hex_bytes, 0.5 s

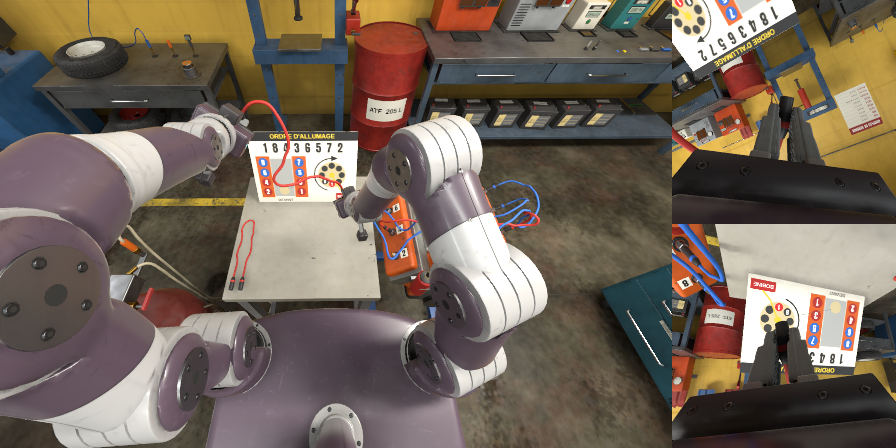R 29 624 488, -18 72 67, -91 14 -40, 15. L -214 343 482, -5 45 89, -80 -55 23, 15. Base. Head 0 57. Camera 1748, 0 84 54, 100 0 0

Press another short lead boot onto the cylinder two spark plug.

76A52046D7FCAD2A0EFF499B4D99169E79FE475FEE800800800800800
